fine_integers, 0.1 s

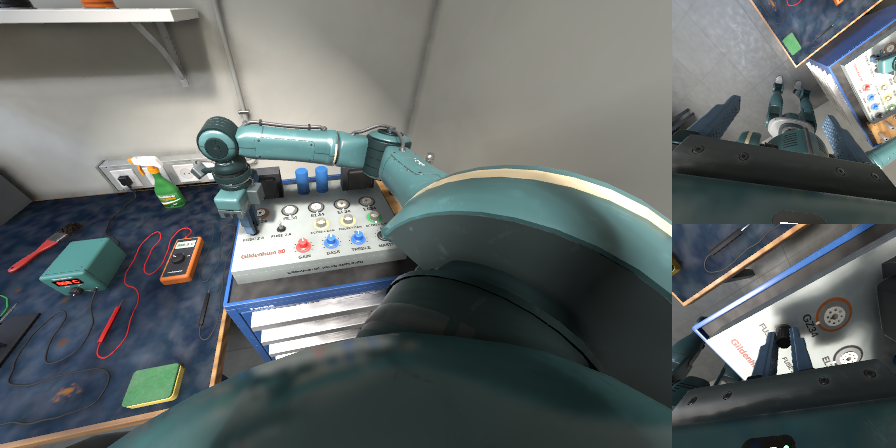R 480 -220 83, 0 0 -100, 59 -81 0, 17. L 359 142 490, 0 0 -100, 0 -100 0, 110. Base. Head -49 44. Camera 82 -62 458, 46 -54 -70, -76 -65 0
48016,-21977,8298,29866,9700,21,1704,35947,14237,49033,31409,33,18,11000,0,0,0,-8629,7753

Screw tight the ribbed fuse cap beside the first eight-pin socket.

48020,-21978,8203,31311,2339,14,1279,35968,14234,49029,31409,33,13,11000,-23,1,-2,-8604,7744
